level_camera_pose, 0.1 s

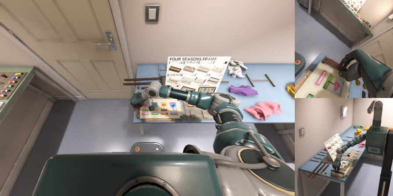R -66 646 277, 0 100 1, -100 0 -3, 14, tips 14 30 125, 23 59 126, 6 60 124, -10 43 56, -22 42 51. Base. Head 0 62. Camera 1494, 0 88 47, 100 0 0
R483661319500600501400500497014t500500500i500500500m500500500r500500500l500500500 B500500500 E500500

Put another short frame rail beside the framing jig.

R483661319500600501400500497000t503523492i498486495m500491496l501499501
